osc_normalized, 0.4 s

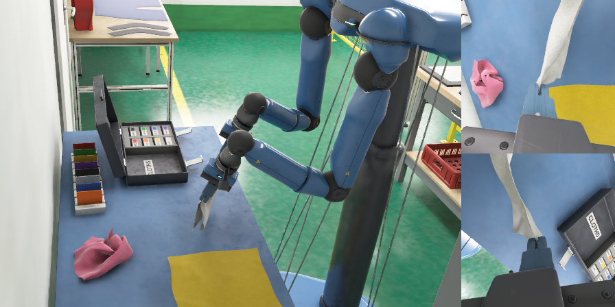R 390 -111 177, 39 -12 -91, 84 -37 41, 2. L 491 117 176, 35 -21 -91, -84 37 -41, 2. Base. Camera 792 1426 1102, -23 -83 -50, -97 23 8

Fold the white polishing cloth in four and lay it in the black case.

[-0.002, 0.003, 0.000, -0.001, -0.004, -0.002, 0.92, -0.006, 0.001, 0.001, 0.000, 0.000, 0.000, 0.92, 0.000, 0.000, 0.000]
